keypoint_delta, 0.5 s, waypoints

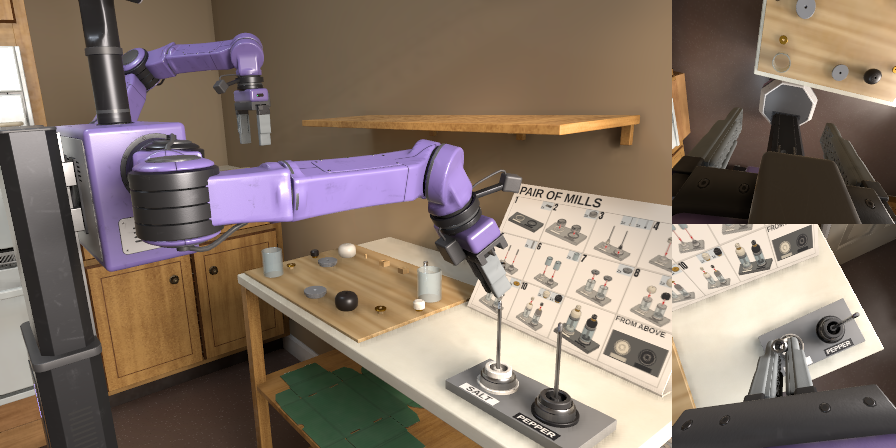R 226 285 712, 47 86 17, 33 0 -94, 11. L -211 94 1286, 0 100 0, 60 0 -80, 94. Base. Camera 475, -1 24 97, 100 5 0

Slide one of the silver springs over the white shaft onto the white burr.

R501513500504500490497500510 L500500500 B500500500
